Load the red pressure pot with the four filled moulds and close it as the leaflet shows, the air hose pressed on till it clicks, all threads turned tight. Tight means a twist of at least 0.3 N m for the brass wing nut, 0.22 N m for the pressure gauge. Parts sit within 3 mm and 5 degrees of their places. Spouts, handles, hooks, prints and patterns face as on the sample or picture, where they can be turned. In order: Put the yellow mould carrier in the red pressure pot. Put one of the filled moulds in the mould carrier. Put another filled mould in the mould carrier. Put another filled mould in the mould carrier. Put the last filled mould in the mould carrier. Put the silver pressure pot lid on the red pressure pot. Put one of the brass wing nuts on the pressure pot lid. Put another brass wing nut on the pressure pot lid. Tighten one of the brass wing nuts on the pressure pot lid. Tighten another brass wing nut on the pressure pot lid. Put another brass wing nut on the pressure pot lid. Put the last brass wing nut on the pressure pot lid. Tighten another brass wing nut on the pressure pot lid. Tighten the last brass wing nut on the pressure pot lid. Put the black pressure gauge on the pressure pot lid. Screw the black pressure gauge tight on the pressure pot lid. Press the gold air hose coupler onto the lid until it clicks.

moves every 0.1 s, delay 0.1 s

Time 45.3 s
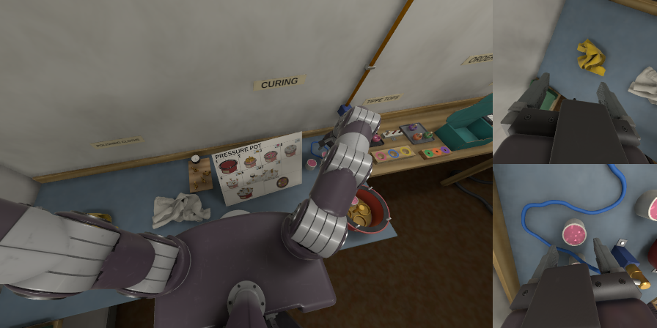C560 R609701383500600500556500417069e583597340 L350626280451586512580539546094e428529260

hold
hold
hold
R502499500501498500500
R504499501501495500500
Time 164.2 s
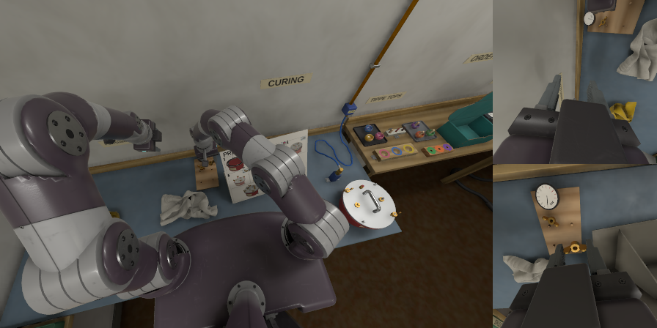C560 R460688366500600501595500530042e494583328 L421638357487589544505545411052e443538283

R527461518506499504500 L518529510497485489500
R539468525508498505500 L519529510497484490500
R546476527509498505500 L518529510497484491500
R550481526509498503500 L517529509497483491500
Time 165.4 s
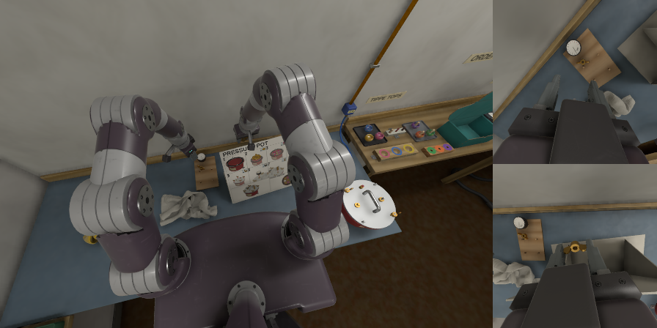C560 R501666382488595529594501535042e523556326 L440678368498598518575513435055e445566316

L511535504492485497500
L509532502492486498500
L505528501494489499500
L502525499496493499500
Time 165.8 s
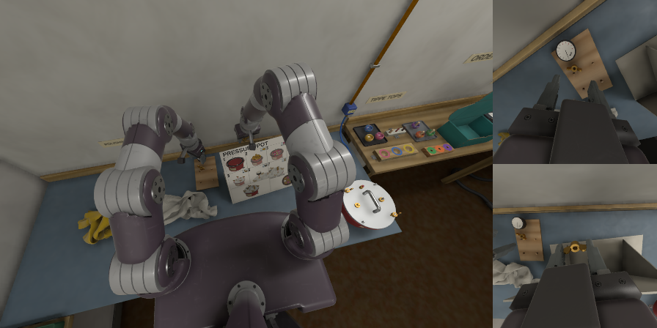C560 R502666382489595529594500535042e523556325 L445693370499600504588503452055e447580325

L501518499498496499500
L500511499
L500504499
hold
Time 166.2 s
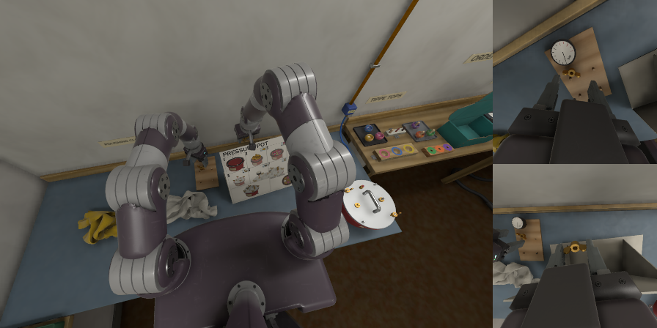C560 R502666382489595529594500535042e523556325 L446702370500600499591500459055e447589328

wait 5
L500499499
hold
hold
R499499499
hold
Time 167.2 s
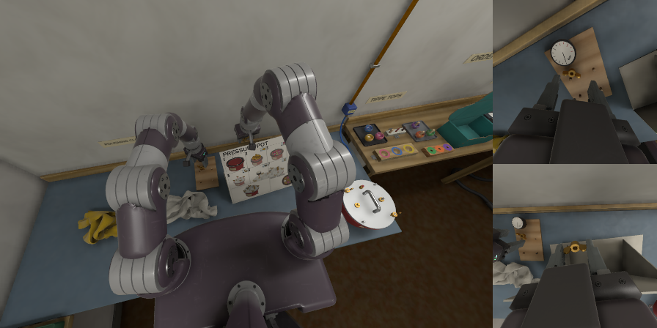C560 R502666382489595529594500535042e523556326 L446702370500600500591500459055e447589328

hold
hold
L496507499
L493515499501499500500
L494521498
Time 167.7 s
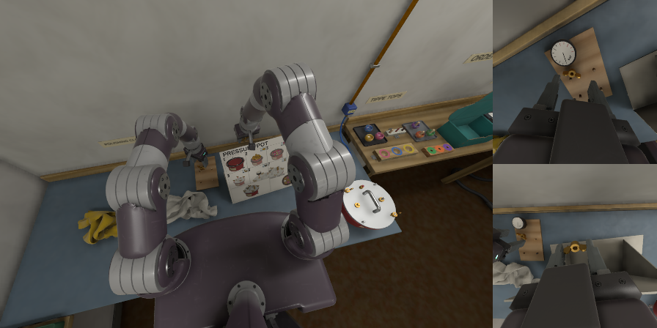C560 R502666382489595529594500535042e523556326 L445703370500600500591500459055e447590328

L497523498500499500500
L499519499
L500513499
L501505500
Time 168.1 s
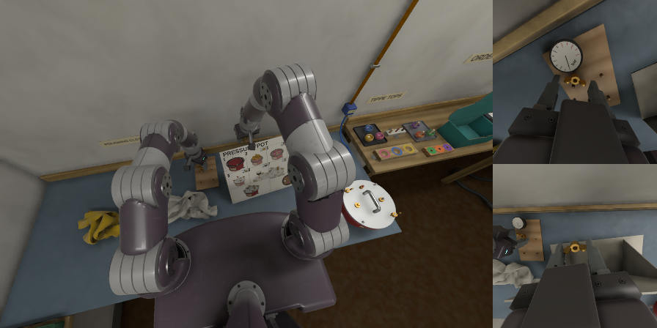C560 R502666382489595529594500535042e523556325 L443712370500600499592500460055e446598329

hold
hold
L500499499500500500460
L500499499500500500460
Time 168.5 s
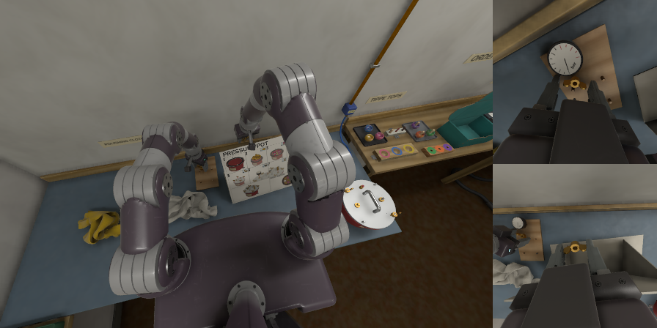C560 R502666382489595529594500535042e523556326 L443714370500600500592500460055e446599330

L500499499501500500460
L500499499501500500490
L500499499500500500490
L500499499500500500490
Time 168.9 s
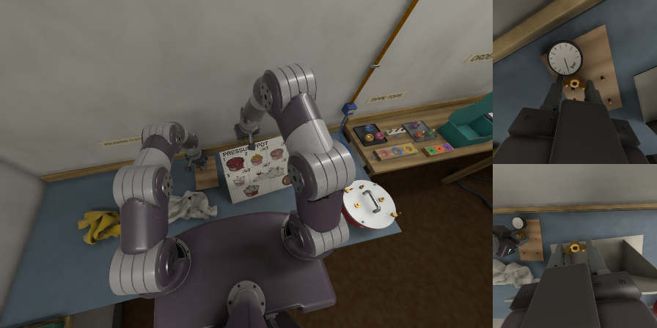C560 R502666382489595529594500535042e523556326 L443714370500600500592500460042e446599330

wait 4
R507494501501498499500 L500491499
R514489505501495498500 L500480499501499500500
R525480510500492495500 L502464498505495501500
R534474515500489493500 L503452497509490501500
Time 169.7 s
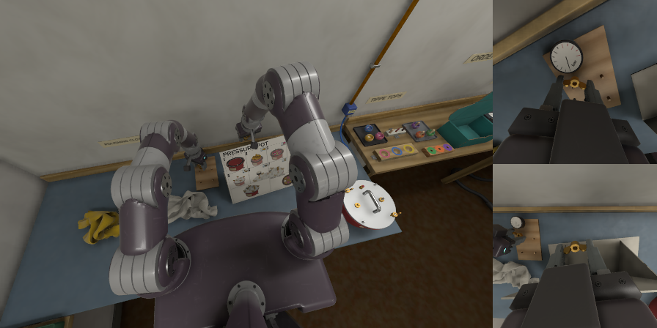C560 R505664383489595529592499538042e525555325 L443710370500600501592500461042e446595329

R541470517501487492500 L505445493511487500500
R543469518501486492500 L506444487511485498500
R541469517500486492500 L509447479508484497500
R537472516499488493500 L513451472505482496500
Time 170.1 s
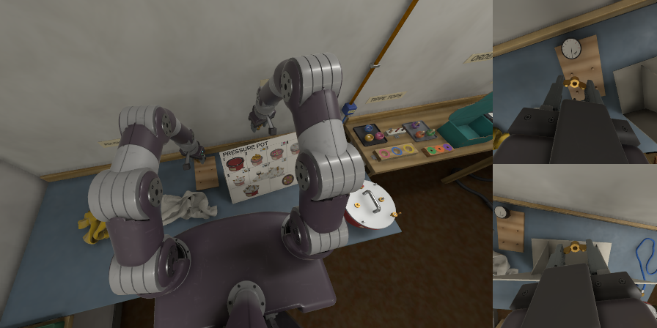C560 R520653390493596528583490554042e533550324 L445689368499599516597505478042e447573320

R531476514499490494500 L518457466501481495500
R524482511500492495500 L522463461499481495500
R516487507500494496500 L527469459498481494500
R510491503500496498500 L532474458498481494500
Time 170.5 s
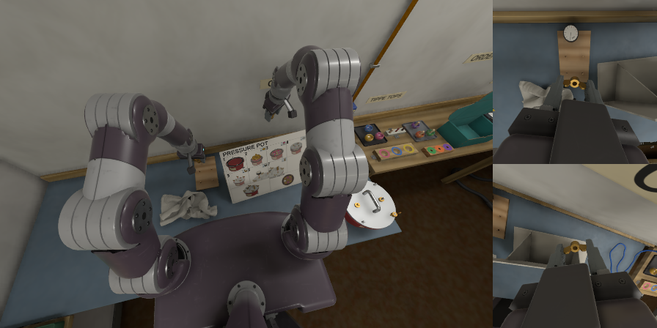C560 R533643396497597526573485567042e539549324 L452671355500598521600500504042e451555306

R505495501 L540480463498482493500
L547486468498482493500
L553494477497481492500
L557501485497481492500
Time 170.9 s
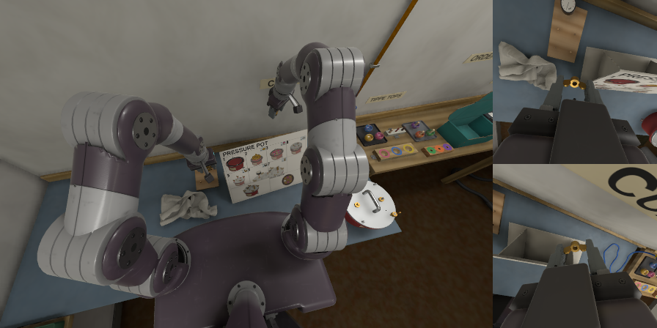C560 R536641398498597525570483569042e540548325 L467662340502598520595492530042e458546294

L559508492496482492500
L558513495495482494500
L554516497492484497500
L549518497490486500500
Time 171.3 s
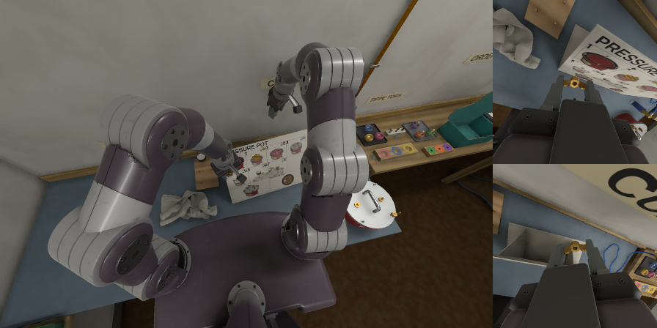C560 R536641398498597525570483569042e540548325 L490665336506599515582486555042e470549294

L541516498491489502500
L532513498493492502500
L521509498495495502500
L512506499497497501500
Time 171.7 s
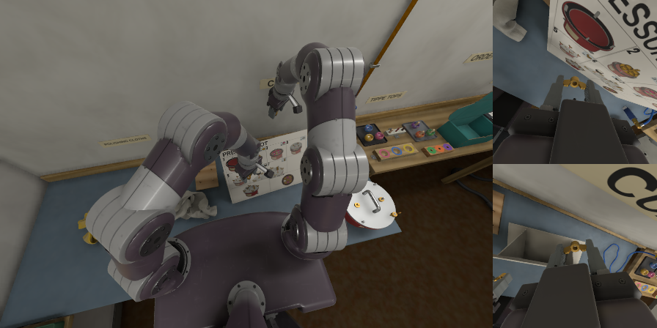C560 R535641397498597525570483569042e540548324 L507672335501600504572496569042e482557300

L505502499
hold
L500499499500500500500
hold
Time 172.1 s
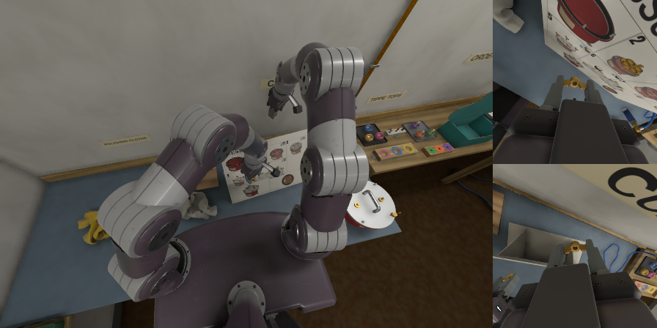C560 R535641397498597525570484569042e540548324 L510673335500600501570499571042e485560301

hold
hold
hold
R498499498 L498500498
hold
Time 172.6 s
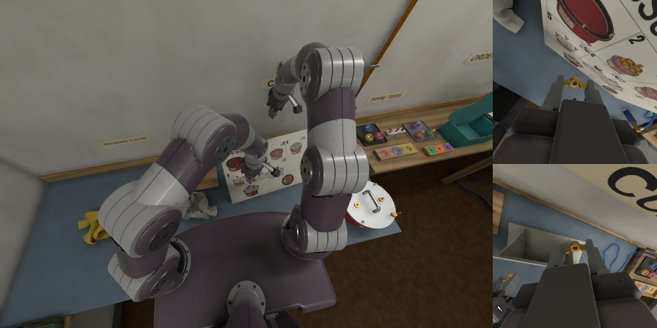C560 R535641397498597525570484569042e540548324 L510673335500600501570499571042e485560301

R498498498 L498499499
hold
hold
hold
B499498499
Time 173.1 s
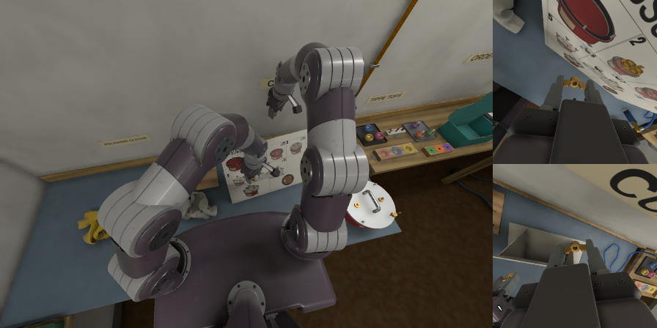C560 R535641397498597525570484569042e540548324 L510673335500600501570499571042e485560301

B495492496
B488484491
B482475487
B476466482
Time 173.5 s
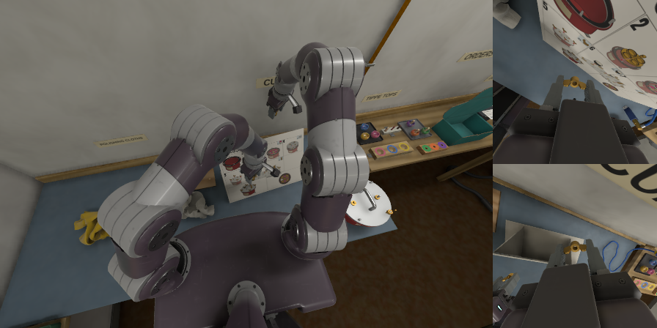C561 R536641397498597525570483569042e540548324 L511674334501600501570499571042e485560300

B471459479
B466453475
B463449473
B461445471
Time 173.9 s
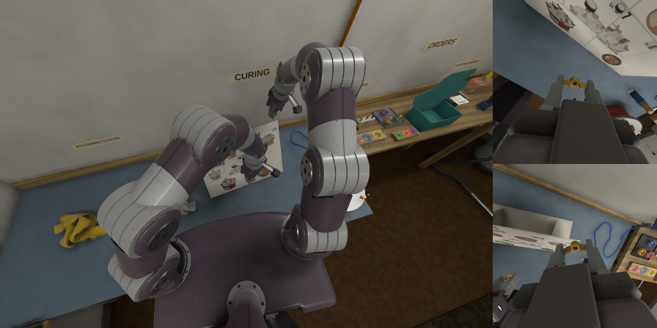C560 R535641397498597525570484569042e536548325 L510673335500600501570499571042e482560302

B459443470
B458443469
B459444470
B461446471
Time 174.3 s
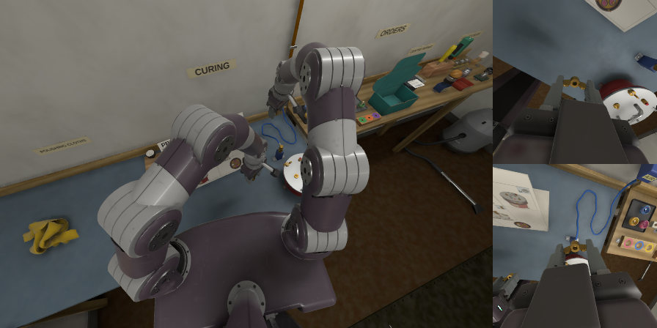C560 R535641397498597525570484569042e535548326 L510673335500600501570500571042e480560302

B464450473
B468455476
B472461479
B477468483
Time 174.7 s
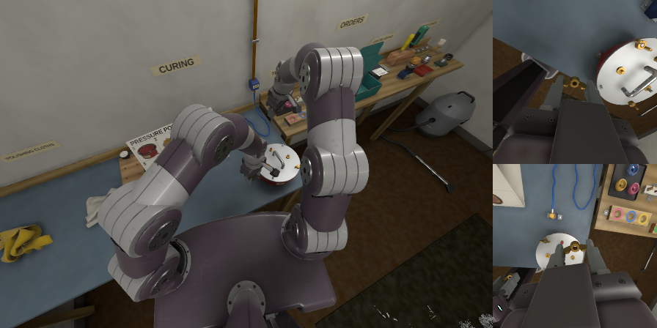C560 R534641397498597525570484569042e535548326 L509673336500600501570500571042e481560302

B483476487
B490485492
B496493496
hold
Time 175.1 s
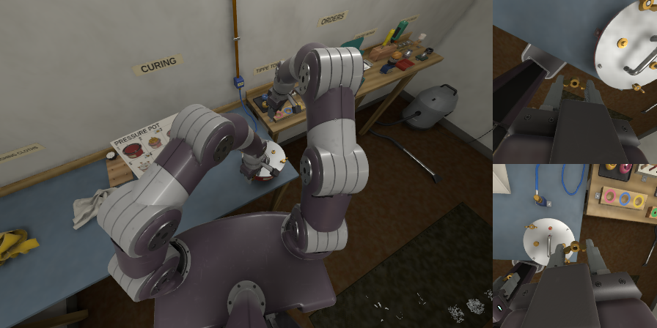C560 R534641398497597526570484569042e537548325 L509673336500600501570499571042e482560302

hold
hold
hold
hold
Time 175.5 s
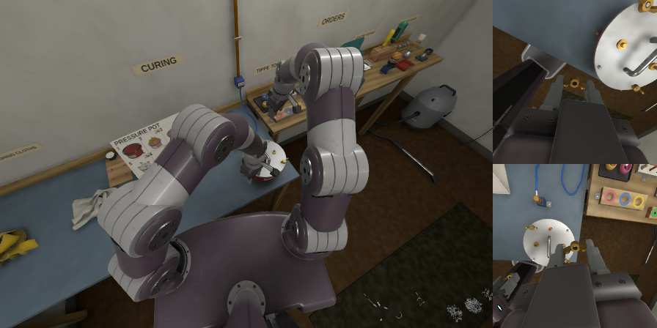C560 R535641397498597525570483569042e540548324 L510673335500600501570499571042e485560301

R500499498
hold
hold
hold
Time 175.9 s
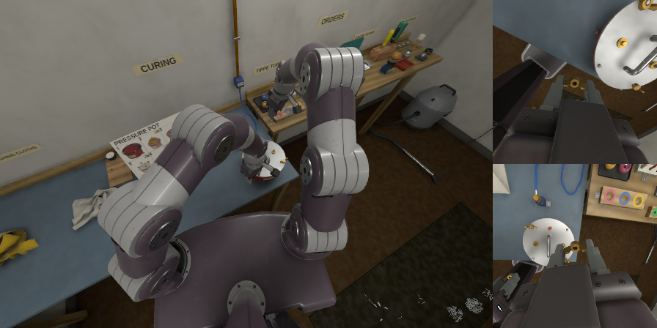C560 R535641397498597525570484569042e539548324 L510673335500600501570499571042e485560301

hold
R500505498499500500500 L504499505
R500514498497500500500 L509498513
R499529498494500499500 L516500522
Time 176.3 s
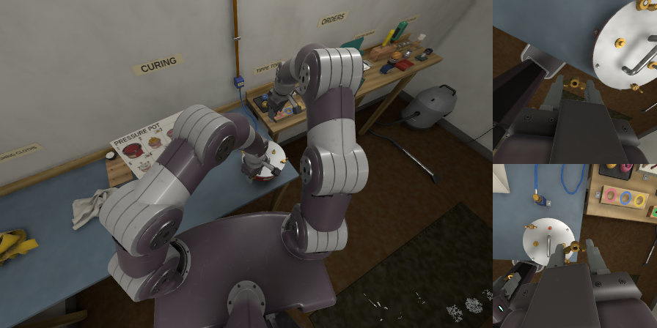C560 R535643397498597524570484569042e540549325 L511673337500600501570499571042e485561302

R499540498492500499500 L520503528
R499548496491500499500 L517510523
R500549495491500499500 L511515514
R499545495492500499500 L505515505501499499500
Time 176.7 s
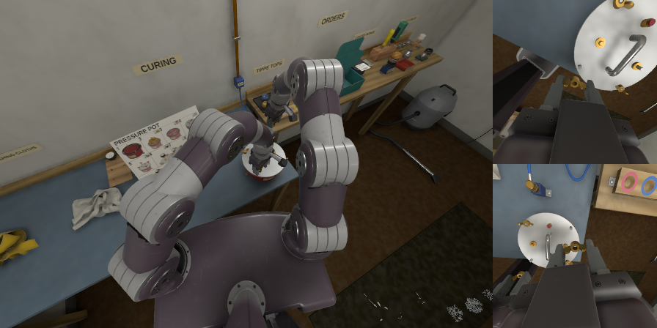C560 R535660396499599512570492571042e539559333 L519676346500600500570500571042e489568306

R499540496493500499500 L501510500
R499533496494500499500 L499505499
R499526497496500499500
R499517498
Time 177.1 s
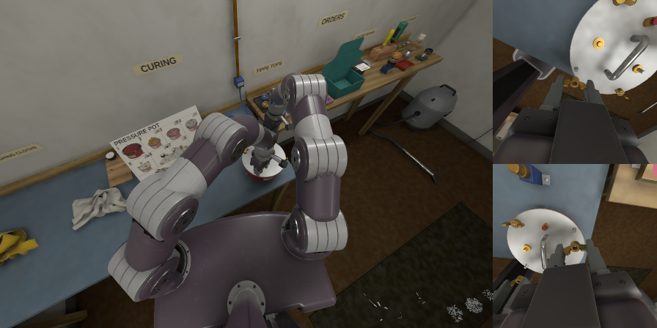C560 R535676395500600501570499571042e538572342 L519680348500600501570499572042e490572308

R500510499
R500503499
hold
hold
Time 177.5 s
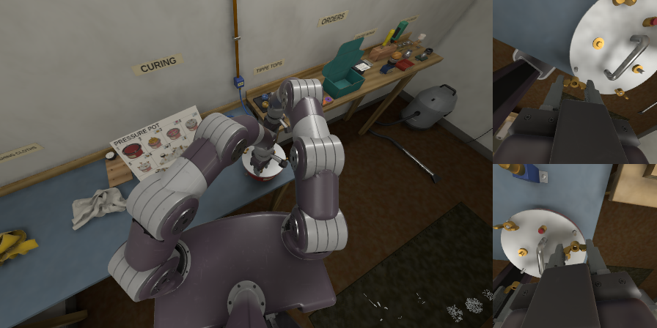C560 R535681395500600501570499571042e538577344 L519680348500600501570499572042e490572309

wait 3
R496504502 L498505501
R494508505499500500500 L496512504499500500500
R494512505 L496515504
R496513503 L497515502
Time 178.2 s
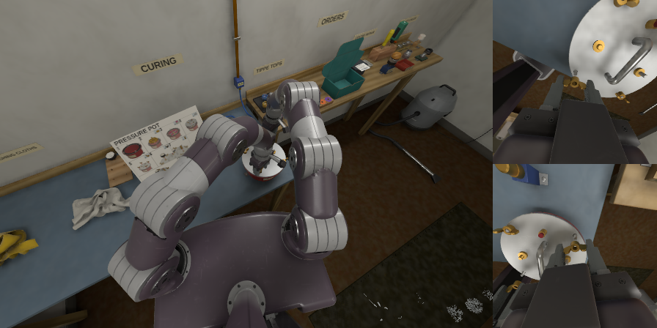C560 R534683397500600500570500571042e537579345 L519684349500600500570500572042e490575310

R498512500 L499513500
R499509499 L499511498
R500508498 L500508498
R499507498 L500507499
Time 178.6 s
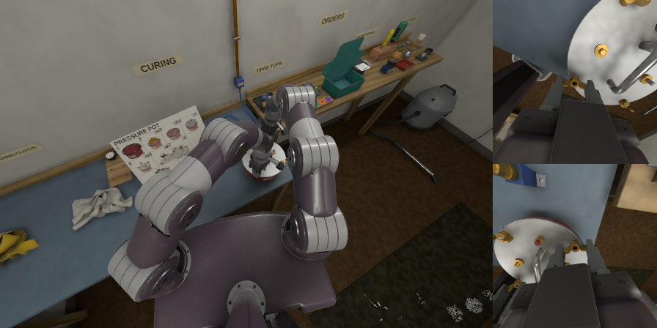C560 R533688398501600500570500571042e537584346 L518689349500600500570500572042e491579312

hold
R498502498
hold
hold
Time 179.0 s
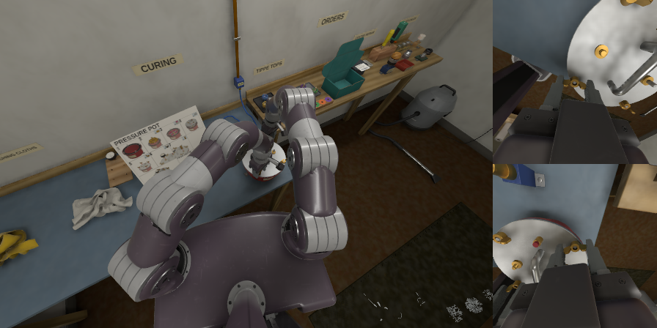C560 R534689398500600500570500571042e537585347 L518690350500600500570500572042e491580313

R499501498500522500500 L500502499501522500500
R499501499500544500500 L500502499501544500500
R499500499500554500500 L499501499501555500500
R499500499501555500500 L499501499501556500500
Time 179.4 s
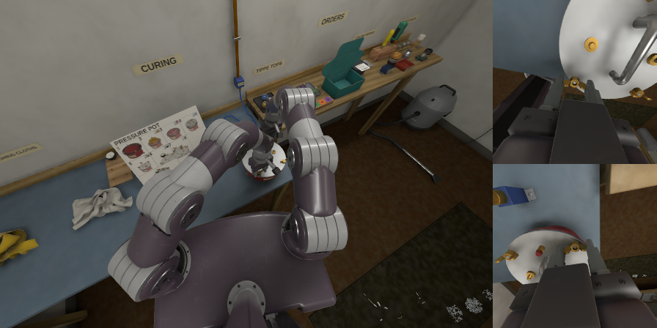C560 R534689398500600500592500539042e537585347 L518690350500600500592500539042e492580313

R499499499501556500500 L499500499501555500500
R499499499500556500500 L499499499501555500500
R499499499501555500500 L499499499501555501500
R499499499501555500500 L499499499501555501500
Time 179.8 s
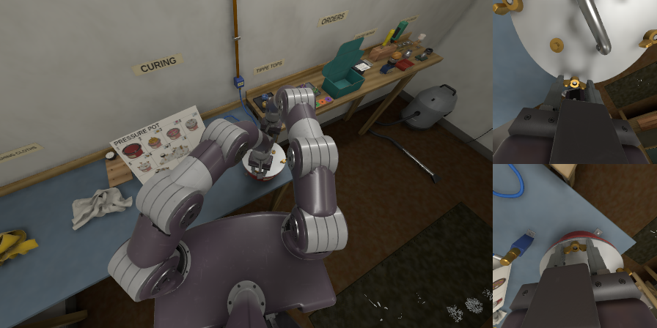C560 R534689398500600500592499461042e537585347 L518690350500600500592500462042e491580312

R499499499501555500500 L499499499501555500500
R499499499501555500500 L500499499501555501500
R499499499501555500500 L500499499501555501500
R499499499501554500500 L500499499501554501500
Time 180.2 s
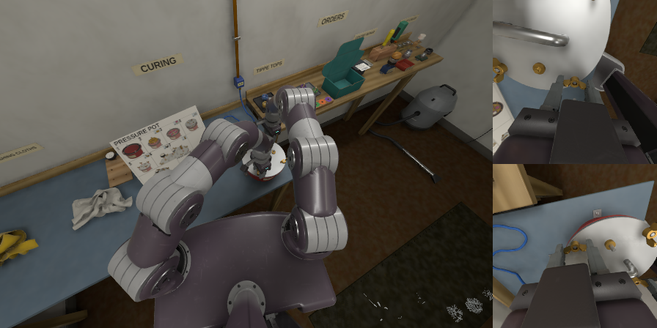C560 R534689398500600499537499407042e537585347 L518690350500600499537500407042e491580312

R499499499501554500500 L500499499501554501500
R499499499501555500500 L500499498501555500500
R499499499501555500500 L500499498501555500500
R499499499501555500500 L500499498501555500500
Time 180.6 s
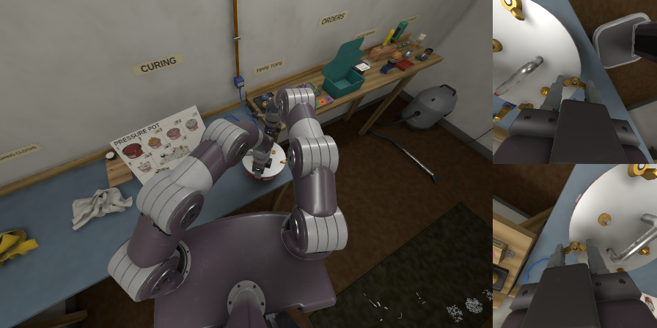C560 R534689398500600499460500408042e537585346 L518690349500600499461499408042e491580312

R499499499501555500500 L500499498501555500500
R499499499501552500500 L500499498501552500500
R499499499501536500500 L499499498501536500500
R499499499500518499510 L499499498501518500510
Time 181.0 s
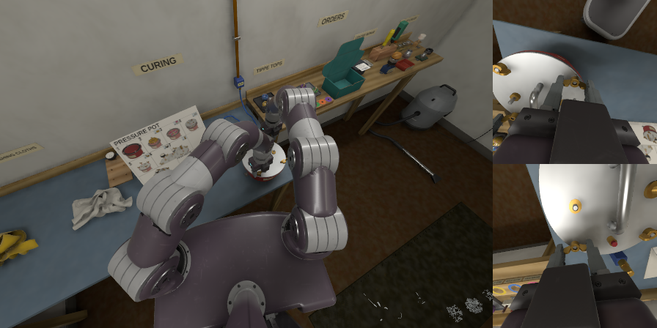C560 R534689397500600500408500460042e537585346 L518690349499600500408499460042e492580312

hold
R499499499501501500500
R499499499501500500500
R500499499500496500500 L500499499500496500500
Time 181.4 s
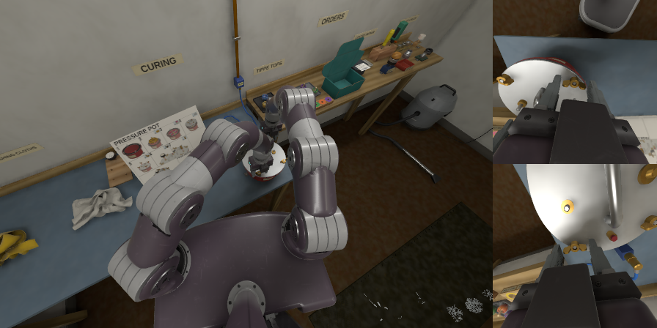C560 R534689398500600500405500468052e537585347 L518690349500600500405500468052e492580312

R499498499500477500500 L500499499500477500500
R499498499500456500500 L499498499500456499500
R499497499500444500500 L499497499500445499500
R499497499500442500500 L499497499500442500500
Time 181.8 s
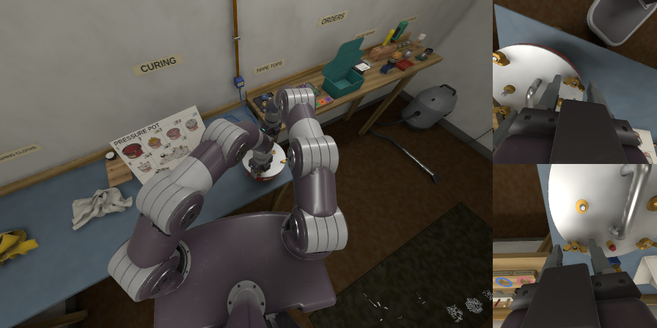C560 R533689398500600500426500432052e537585346 L518690349500600500426500432052e491580312

R500497499500442500500 L499498499500442500500
R500497499500442500500 L499498499500442500500
R500498499500442500500 L499498499500442499500
R499499498500442500500 L500498499500442499500
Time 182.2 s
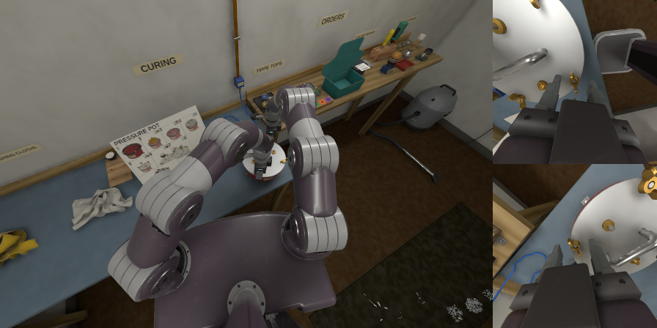C560 R534688398500600500501500400052e537585346 L518689349499600500501500400052e491579312

R499499498500442500500 L499499499500442500500
R499498499500442500500 L499499499500442500500
R499499499500442499500 L500499499500442500500
R499499499500442499500 L500499499500442499500
